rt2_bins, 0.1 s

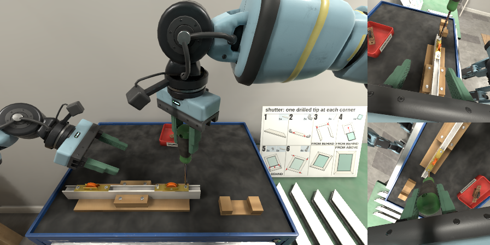R 373 -4 232, -1 0 -100, 69 72 -1, 33. L 406 172 142, 1 -82 -57, -100 1 -2, 70. Base. Head 0 38. Camera 120 0 480, 79 0 -61, 0 -100 0

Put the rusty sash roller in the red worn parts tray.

0 128 128 128 128 128 174 252 128 128 128 128 128 128 93 128 128 128 128 128
